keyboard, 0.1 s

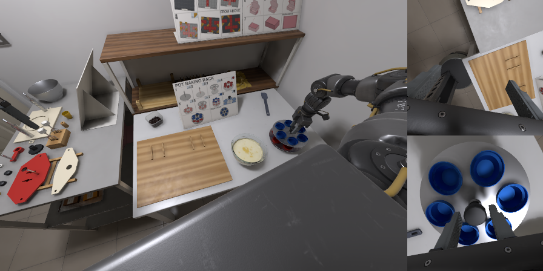R 521 629 504, 0 100 0, -22 0 -98, 46. L -449 265 166, 0 100 0, 31 0 95, 110. Base. Head -26 54. Camera 1507, 0 81 58, 100 0 0

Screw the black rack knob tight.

R> s1 x40
